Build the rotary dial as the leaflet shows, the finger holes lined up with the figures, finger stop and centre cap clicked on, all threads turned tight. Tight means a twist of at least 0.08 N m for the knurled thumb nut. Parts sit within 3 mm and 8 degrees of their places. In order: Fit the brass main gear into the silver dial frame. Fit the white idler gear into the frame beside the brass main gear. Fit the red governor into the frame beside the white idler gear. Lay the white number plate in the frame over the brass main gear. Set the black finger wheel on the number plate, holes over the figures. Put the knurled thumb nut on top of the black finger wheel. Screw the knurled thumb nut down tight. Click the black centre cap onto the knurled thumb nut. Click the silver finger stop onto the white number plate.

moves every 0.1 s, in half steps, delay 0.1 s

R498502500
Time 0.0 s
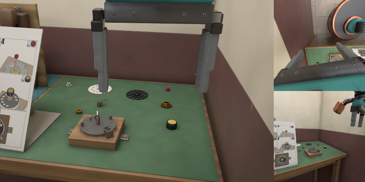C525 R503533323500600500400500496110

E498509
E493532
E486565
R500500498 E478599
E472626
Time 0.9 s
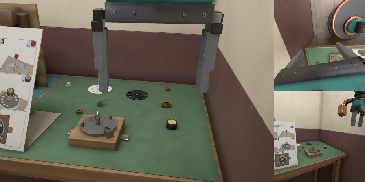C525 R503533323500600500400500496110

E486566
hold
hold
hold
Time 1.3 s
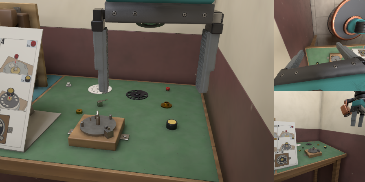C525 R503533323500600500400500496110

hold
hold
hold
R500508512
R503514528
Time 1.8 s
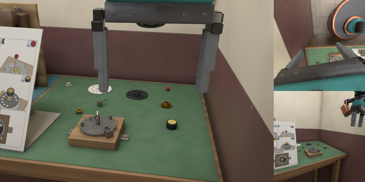C525 R503533323500600500400500496110

R510528558
R515542587500500500497
R522556615
R525566635500500500482
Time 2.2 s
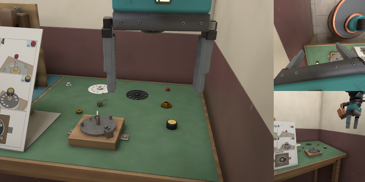C525 R504537332500600500400500496107

R527570645
R527572651502500500475
R527574651
R527574653502500500474
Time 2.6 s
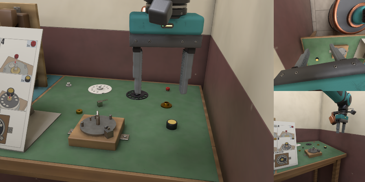C525 R509548355500600499400500496064

R527574653
R527574653502500498491
R527574653
R527572653
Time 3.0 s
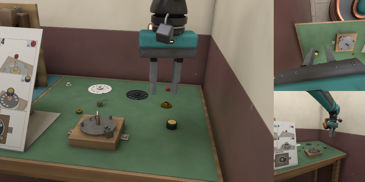C525 R513560379500600499400500497034

R527572653502500500500
R527572653
R527574651
R527574651
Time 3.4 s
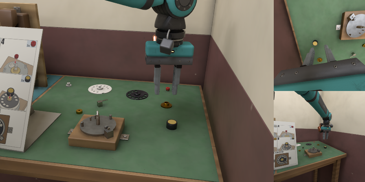C525 R518571403500600499400500497034

R525572647
R525568639
R522562619
R517560593
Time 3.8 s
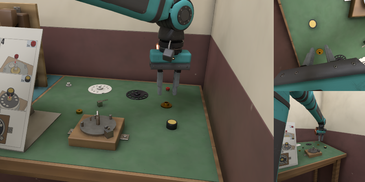C525 R522582426500600499400500497034

R510550560
R505540534
R502524514
hold
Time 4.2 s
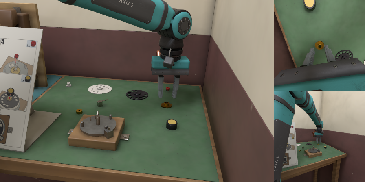C525 R524590437500600500400500496034

hold
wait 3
R498500496
hold
hold
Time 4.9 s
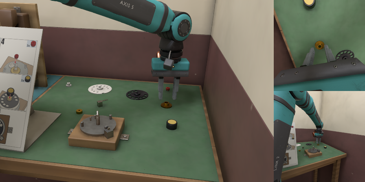C525 R524591437500600500400500497034

hold
R496504498
R496510498
R496520498
R498528498
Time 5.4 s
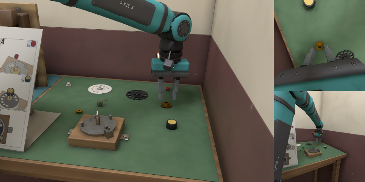C525 R524592437500600500400500497034

R498526498
R498520498
R498512498
hold
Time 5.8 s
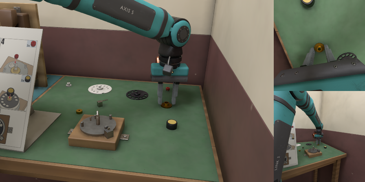C525 R524596437500600500400500497034

hold
R498500498500500500479
hold
hold
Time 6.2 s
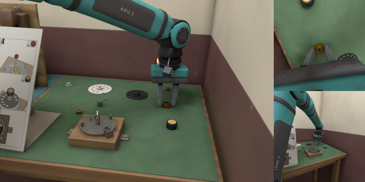C525 R524596437500600500400500497028

hold
hold
R498500500500500500495
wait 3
R498488498
R498474498
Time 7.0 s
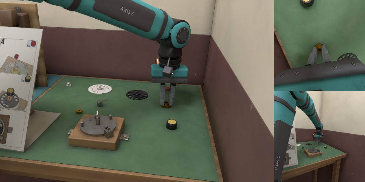C525 R524596437500600500400500497016

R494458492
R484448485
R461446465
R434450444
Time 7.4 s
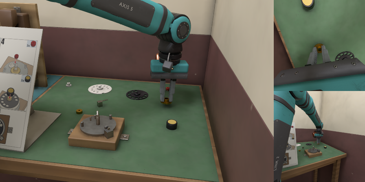C525 R523591436500600500400500496016

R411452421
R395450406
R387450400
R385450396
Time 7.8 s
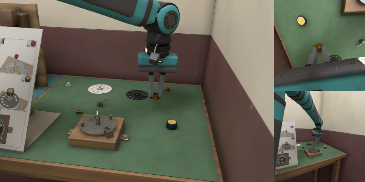C525 R511583426500600500400500497016

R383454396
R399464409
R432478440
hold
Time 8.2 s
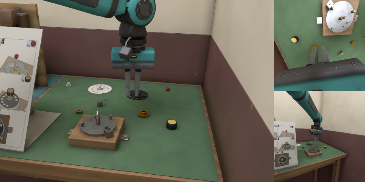C525 R494576410500600500400500496012

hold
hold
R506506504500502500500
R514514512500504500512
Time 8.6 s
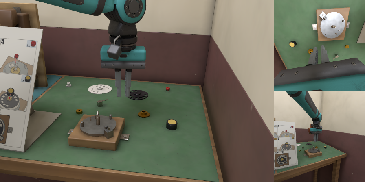C525 R490575406500600500400500497012

R527530527500510500500
R541544539500514500521
R553558551500518500500
R560564558500520500500
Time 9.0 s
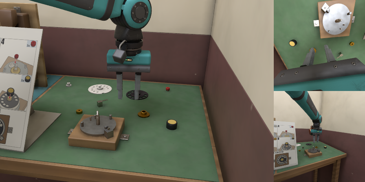C525 R494579411500600500400500502034

R556560554500518500500
R547550545500516500500
R531538531
R520528518502508498500
